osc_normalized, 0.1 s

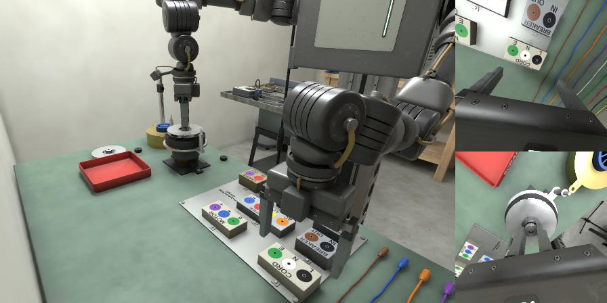R 450 -339 1007, 0 0 -100, -70 -71 0, 23. L 640 153 960, 0 0 -100, 0 100 0, 110. Base. Camera 956 278 1253, -69 -60 -40, -67 74 3

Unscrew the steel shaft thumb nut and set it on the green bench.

[0.000, 0.000, 0.000, 0.000, 0.000, 0.348, 1.00, 0.000, 0.000, 0.000, 0.000, 0.000, 0.000, -1.00, 0.000, 0.000, 0.000]
